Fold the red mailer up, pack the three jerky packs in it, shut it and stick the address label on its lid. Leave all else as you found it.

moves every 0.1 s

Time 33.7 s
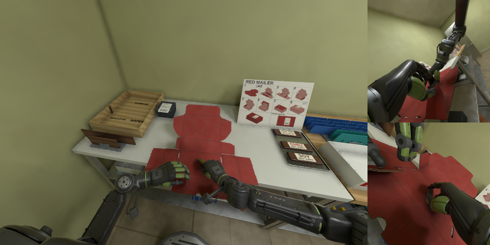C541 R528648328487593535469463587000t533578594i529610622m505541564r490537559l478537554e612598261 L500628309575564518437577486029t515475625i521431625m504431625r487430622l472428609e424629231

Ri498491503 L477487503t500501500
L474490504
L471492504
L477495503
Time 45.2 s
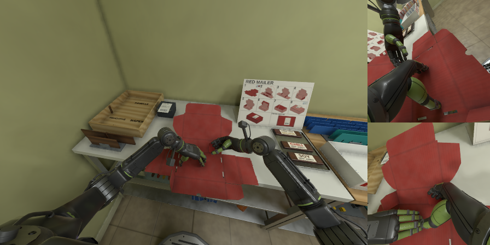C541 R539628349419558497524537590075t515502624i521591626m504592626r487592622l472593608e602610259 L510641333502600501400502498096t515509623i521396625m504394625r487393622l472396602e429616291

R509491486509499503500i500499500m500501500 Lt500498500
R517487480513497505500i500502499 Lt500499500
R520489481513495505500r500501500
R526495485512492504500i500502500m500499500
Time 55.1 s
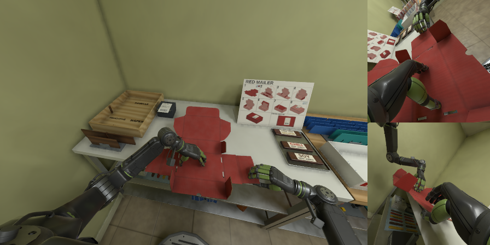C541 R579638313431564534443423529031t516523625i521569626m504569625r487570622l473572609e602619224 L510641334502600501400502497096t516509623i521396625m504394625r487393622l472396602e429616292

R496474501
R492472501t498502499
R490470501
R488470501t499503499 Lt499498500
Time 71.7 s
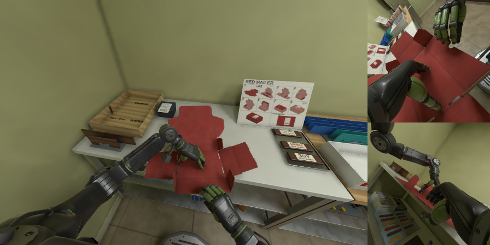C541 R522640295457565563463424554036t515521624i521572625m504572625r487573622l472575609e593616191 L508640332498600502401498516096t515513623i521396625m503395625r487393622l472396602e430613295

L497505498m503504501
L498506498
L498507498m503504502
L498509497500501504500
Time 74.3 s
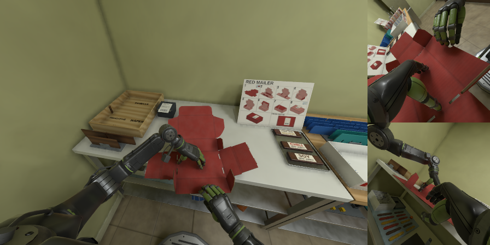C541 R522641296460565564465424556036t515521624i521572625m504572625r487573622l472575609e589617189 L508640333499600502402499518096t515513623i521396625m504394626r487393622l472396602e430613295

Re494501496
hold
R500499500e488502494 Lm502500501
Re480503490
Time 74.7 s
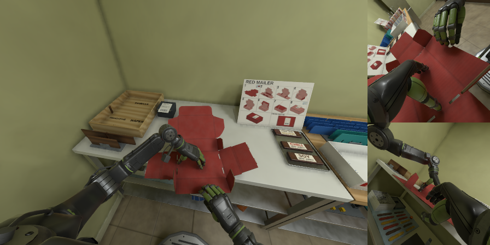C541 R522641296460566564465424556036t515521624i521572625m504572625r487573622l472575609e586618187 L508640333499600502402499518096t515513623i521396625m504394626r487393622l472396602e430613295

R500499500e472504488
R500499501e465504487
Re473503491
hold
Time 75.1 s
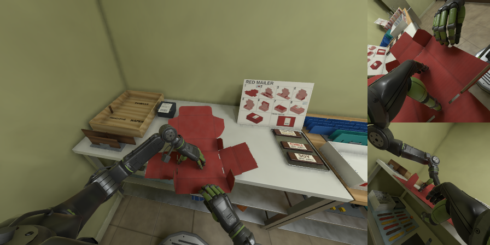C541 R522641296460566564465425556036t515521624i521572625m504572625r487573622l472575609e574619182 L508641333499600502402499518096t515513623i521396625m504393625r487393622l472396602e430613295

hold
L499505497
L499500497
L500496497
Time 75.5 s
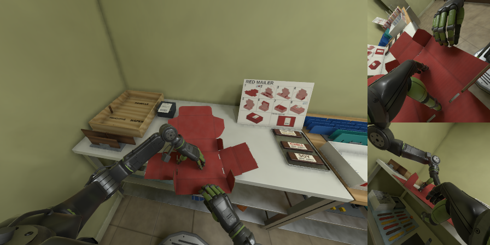C541 R522641296460566564465425556036t515521624i521572625m504572625r487573622l472575609e573619182 L508640332497600502402497518096t515513623i521396625m505392626r487393622l472396602e430613295

L500493498500500503500
L501494500500494501500
R500499500 L503497501500488500500m498500499
R502500505501499500500 L504499500500486499500
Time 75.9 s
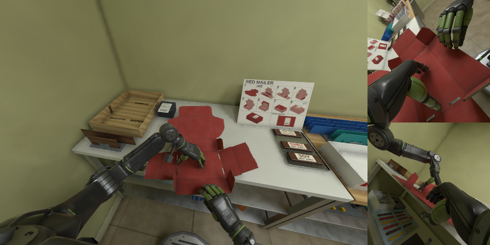C541 R522641296460566564465425556036t515521624i521572625m504572625r487573622l472575609e573619182 L509639332496600501400496507096t515513623i521396625m505394626r487393622l472396602e430613295

R505500510501497500500 L504499500500486499500
R506500513500496500500 L504500500500485499500
R505499514500496500500 L504501500500486498500
R505500513500497500500 L502504500500491498500
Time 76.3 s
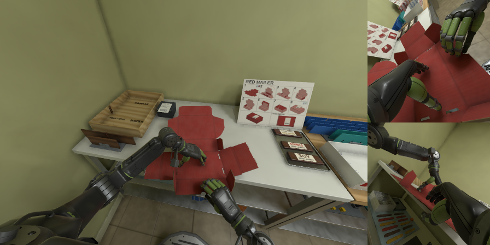C541 R524641302456565562462424553036t515521624i521572625m504572625r487573622l472575609e577622189 L510639332498600500401498486096t515513623i521396625m504394626r487393622l472396602e429616292

R505500512500497500500 L500507500
R503499507 L500509500500500500500
L500509499
L499509499
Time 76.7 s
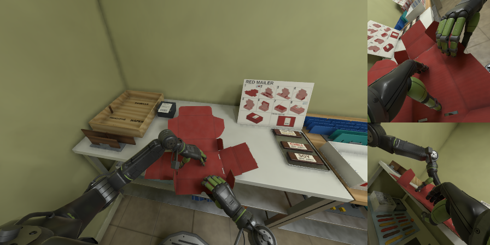C541 R525641305455565561461424552036t515521624i521572625m504572625r487573622l472575609e580623193 L511641333500600501401501485096t515513623i521396625m504395625r487393622l472396602e429617290

hold
L499508499
Lm499498501
hold
Re517496506
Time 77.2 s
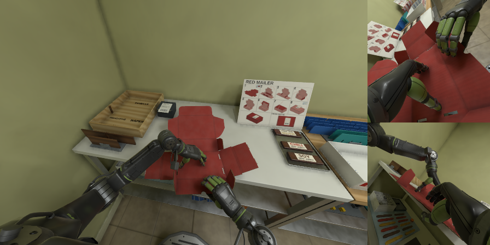C541 R525641305455565561461424552036t515521624i521572625m504572625r487573622l472575609e580623193 L511641333501600501401502485096t515513623i521396625m504395625r487393622l472396602e429617290

Re532493512
Re532491513
Re526492512 Lm500498501
Re520493511 Lt501499500m500497501
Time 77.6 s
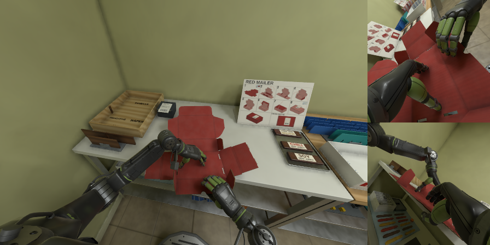C541 R525641305455565561461424552036t515521624i521572625m504572625r487573622l472575609e593620198 L511641333501600501401502485096t515513623i521396625m504395625r487393622l472396602e429617290

hold
Re509497505
R500501500
Lm499496501
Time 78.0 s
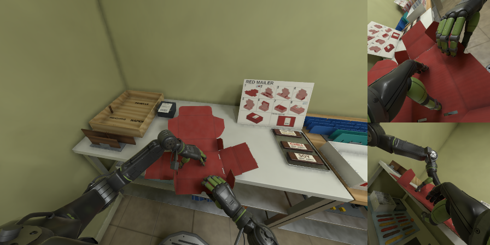C541 R525641305455565561461424552036t515521624i521572625m504572625r487573622l472575609e597618201 L511641333502600501401502485096t515512623i521396625m504395625r487393622l472396602e429617290

hold
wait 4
Lm499495500
R500499501t500497500i500503500m500503500r500502500l500503500
R497497503498500499500t500496500i500504500m500504500r500504500l500504500
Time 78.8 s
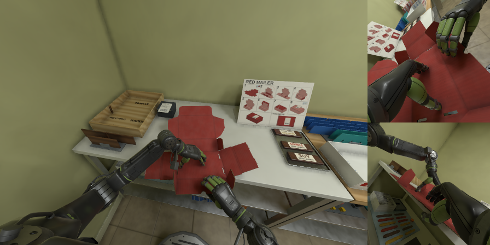C541 R525641305455565561461424553039t515520624i521574625m504574625r487574622l472577609e597618201 L511641333502600501401502485096t515512623i521396625m504394625r487393622l472396602e429617290

R497497504495501497500l500503500
R500497505493502496500e547474550 Lt500501500
R502498505493502495500e538473549
R503501503495502496500e523481532
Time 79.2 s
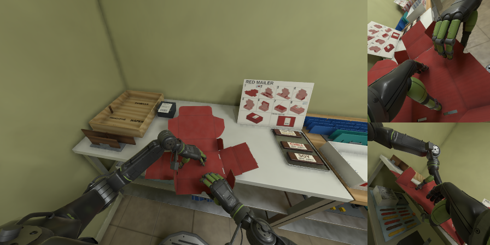C541 R525640306461573556458432560044t515517624i521576625m504576625r487577622l472579609e613610219 L511641333501600501401502485096t515513623i521396625m504392625r487393622l472396602e429617290

R502501500497501498500 Lm500497501
hold
Lt499499500
hold
Lm500498500
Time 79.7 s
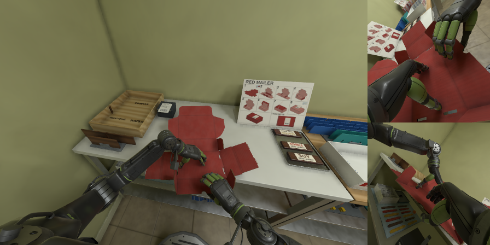C541 R525640306462574555458433561044t515517624i521576625m504576625r487577622l472579609e616607223 L511641333502600501401502485096t515512623i521396625m504392625r487393622l472396602e429617290

hold
hold
Lm500499501
hold
Lm500500501
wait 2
Lt500499499m500501501
Lt501498500
Lt501497500
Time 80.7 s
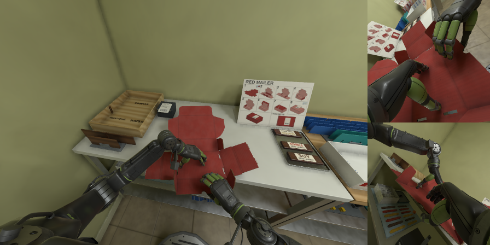C541 R525640306462574555458433561044t515517624i521576625m504576625r487577622l472579609e615607223 L511641333502600501401502485096t515511622i521396625m504392625r487393622l472396602e429617290

Lt500499501
Lt500500501m500502502
hold
Lt500501500
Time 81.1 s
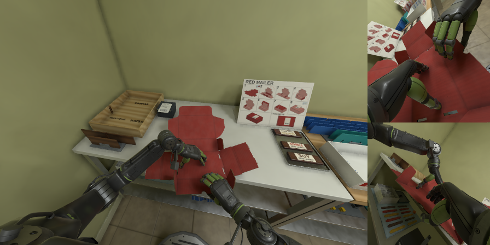C541 R525640306462574555458433561044t515517624i521576625m504576625r487577622l472579609e615607223 L511641333502600501401502485096t515510623i521396625m504393625r487393622l472396602e429617290

hold
hold
Lt500501499
Lm500502501
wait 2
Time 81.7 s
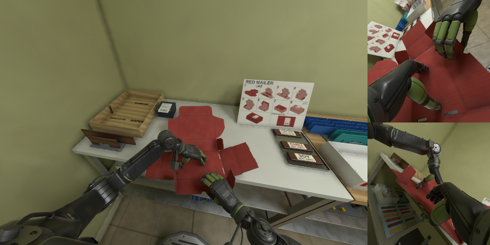C541 R525640306462574555458433561044t515517624i521576625m504576625r487577622l472579609e615607223 L511641333502600501401502485096t515511623i521396625m504393625r487393622l472396602e429617290

Re497504494
Re491509486
Re487512482
Re486511482 Lt500501500
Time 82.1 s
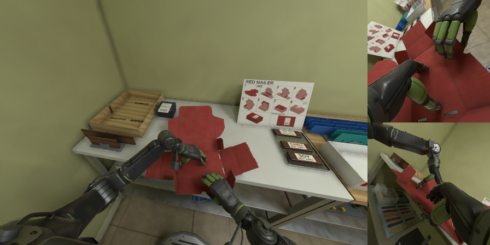C541 R525640306462574555458433561044t515517624i521576625m504576625r487577622l472579609e612610218 L511641333502600501401502485096t515512622i521396625m504393625r487393622l472396602e429617290

Re487510484
Re487509486
Re488508488 Lm500503501
Re489507489
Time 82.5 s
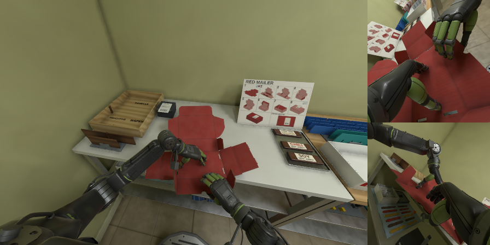C541 R525640306462574555458433561044t515517624i521576625m504576625r487577622l472579609e607614212 L511641333502600501401502485096t515512623i521396625m504393625r487393622l472396602e429617290

Re489506490
Re489506491 Lm501503502
Re489506492
Re489506492
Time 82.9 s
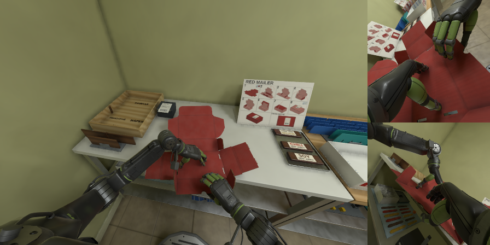C541 R525641306462574555458433561044t515517624i521576625m504576625r487577622l472579609e602617208 L511641333502600501401502485096t515512622i521396625m504393625r487393622l472396602e429617290

Re489505492 Lt500499500
Re488505492
R500499501e487506492 Lm500504502
Re486506491 Lt500500501
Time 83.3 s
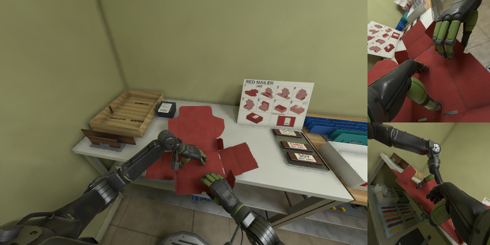C541 R525641306462575555458433562044t515517624i521576625m504576625r487577622l472579609e597619204 L511641333502600501401502485096t515512622i521396625m504393625r487393622l472396602e429617290

Re484506490
Re484506491
R500500500501500500500e490504495
Re497501498 Lt500501500
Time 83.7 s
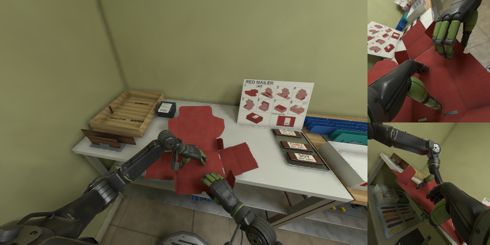C541 R525640306462574555458433561044t515517624i521576625m504576625r487577622l472579609e592621201 L511641333502600501401502485096t515512623i521396625m504393625r487393622l472396602e429617290

hold
hold
R500498501500498500500t500501500i500499500m500499500r500499500l500499500 L498508499
R500493500500493502500
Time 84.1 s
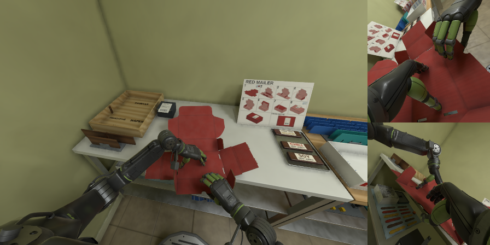C541 R525640306461574555457433560044t515517624i521576625m504576625r487577622l472578609e593621201 L511641333502600501401502485096t515512623i521396625m504393625r487393622l472396602e429617290

R502487500499488504500 Lm501505501
R506486503496486504500
R509487506493486502500i500501500m500501500r500501500l500501500e555457553
R511489508492488501500t498501500e545455550 Lt499500500
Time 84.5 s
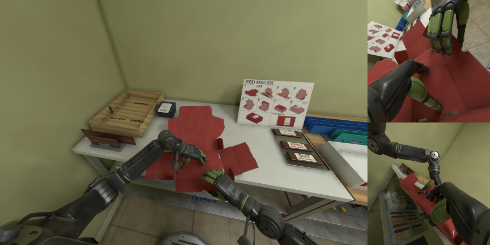C541 R526635306448574542449434555044t517516624i521576625m504575625r487576622l472578609e614608219 L511641333502600501401502485096t515513623i521396625m504393625r487393622l472396602e429617290

R513490509491491500500e531460539
R513491510490492499500t496502500e518473526 Lm501505502
R509491507493494500500t496503500e508487514 Lm502506502
Rt495504500 Lm502508502
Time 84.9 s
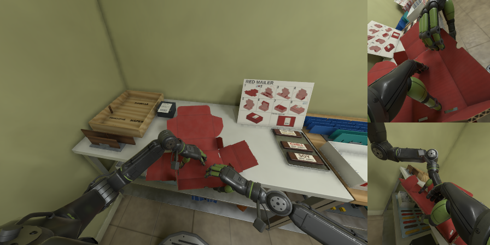C541 R531632309444579526443441557047t517514625i521576625m504576625r487577622l472579609e623596231 L511641333501600501401502484096t515512623i521396625m502391625r487393622l472396602e429617290

R501496501500499500500t495505500 Lm503509503
Rt495506500
Lm504510503
Rt495506499
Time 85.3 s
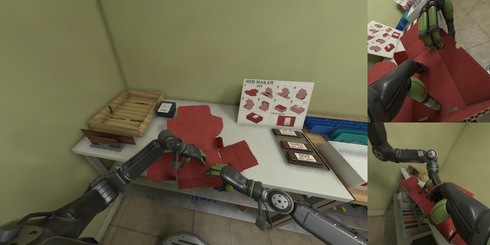C541 R531632309444579525443441557045t516516625i521576625m504576625r487577622l472579609e623596231 L511641333501600502401502484096t515512623i521396625m503391625r487393622l472396602e429617290

Lm504511502
R505497507496498499500t496503499i500502500m500502500r500502500l500502500
R515493518488495498500t496502499 Lm504512502
R520490525483495498500t496498499i500504500m500504500r500504500l500504500
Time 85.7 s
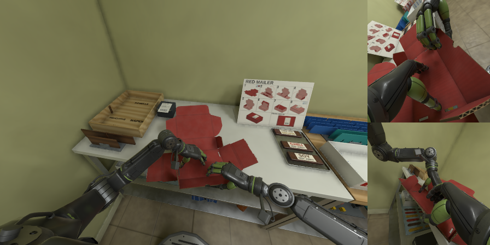C541 R534631311444581517440447560046t515516625i521578625m504578625r487579622l472580609e624594234 L511641333501600502401502484096t515513623i521396625m504391625r487393622l472396602e429617290

R515490524482501497500 Lt500499500m503512502
R508493520483507494500t496497499i500505500m500505500r500504500l500504500 Lm503513502
R504496517484511492500t496498499l500503500
R501498516485514491500t496496500i500505500m500505500r500505500l500504500
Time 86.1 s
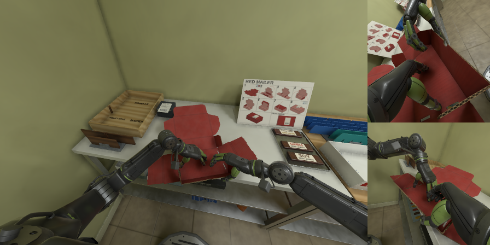C541 R538629319450587499443469576058t515510624i521583625m504583625r487583622l472585609e625589244 L511641333502600502401502484096t515512623i521396625m504392625r487393622l472396602e429617290

R499498516486516489500i500503500l500503500 Lm503513502
R499499515487516486500t496496500i500505500m500505500r500505500l500504500
R500501513487515484500t497499500 Lm502513502
R500501510490512486500l500502499 Lm502513502
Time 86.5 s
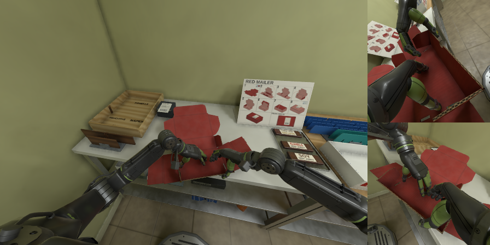C541 R539630324466593490460495592072t513501624i521588625m504588625r487588622l472590609e621588254 L511641333502600502401502484096t515512623i521396625m505393625r487393622l472396602e429617290

R499499505496507492500t498503500
Rt499505500 Lt500498500
Rt500506500l501499501 Lm501514502
R499499501t500506501 Lt500497500
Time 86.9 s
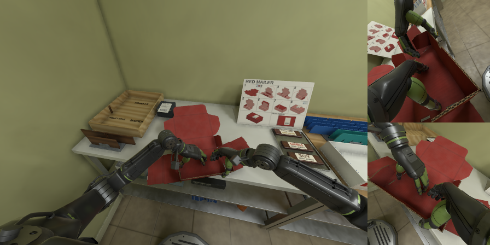C541 R540630325471595488466501594072t513502624i521589625m504589625r487589622l472591608e619589257 L511641333502600501401502485096t515511623i521396625m505393625r487393622l472396602e429617289

Rt501506501
Rt501506501l500501500 Lt501497501
Rt501507501 Lt501497501
Lt501498501
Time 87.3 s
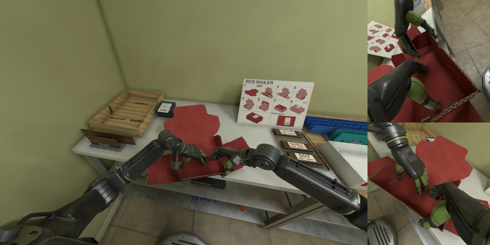C541 R540630325471595488466501594071t514503624i521589625m504589625r487589622l473590609e619589257 L511641333502600501401502485096t515510623i521396625m504393625r487393622l472396602e429617290

hold
Rt501506500
Rt501506500 Lm501514503
Rt501506500
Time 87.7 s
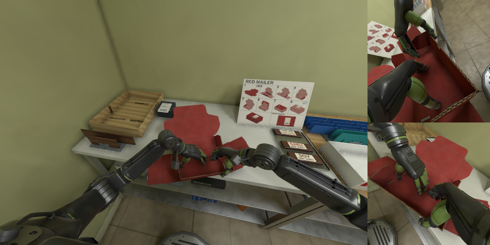C541 R540630325471595488466501594069t515505624i521589625m504589625r487589622l473590609e619589257 L511641333502600501401502485096t515509623i521396625m504394625r487393622l472396602e429617290

Lm501513503
hold
hold
hold
Lm501512502
hold
hold
hold
Rt501504500 Lm501511502
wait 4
Rt501504501
Lm501510501
hold
hold
Lt500499500
hold
hold
Rt500504500
hold
Lm500510503
hold
hold
hold
